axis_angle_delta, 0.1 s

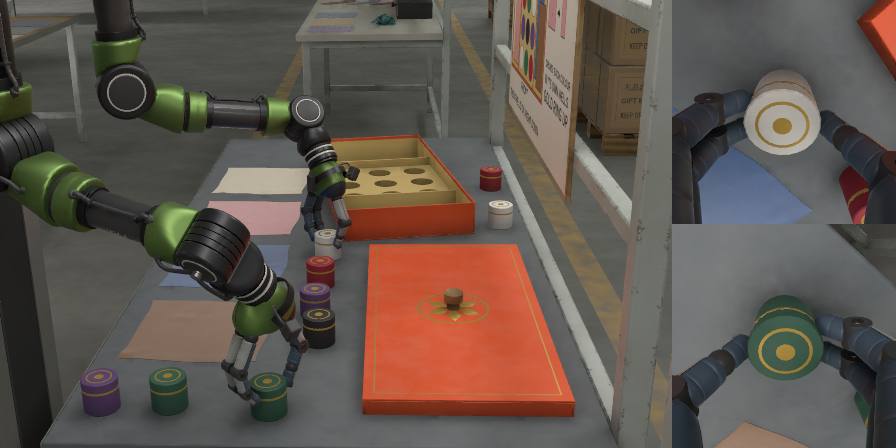R 436 -274 845, 0 0 -100, -71 -71 0, 45, tips 0 -31 145, 12 30 147, -12 31 147. L 442 307 845, 0 0 -100, 71 -71 0, 45, tips 0 31 145, 12 -31 147, -12 -30 147. Base. Camera 673 -1359 1480, -12 93 -34, 99 12 -2

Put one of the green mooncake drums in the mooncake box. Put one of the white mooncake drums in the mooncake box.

right position: 0.0 0.0 0.0; gripper: 3.0; thumb: 0.0 1.6 -0.4; index: 0.0 -1.2 -0.3; middle: 0.0 -1.3 -0.3
left position: 0.0 0.0 0.0; gripper: 2.9; thumb: 0.0 -1.5 -0.4; index: 0.0 1.3 -0.3; middle: 0.0 1.3 -0.3
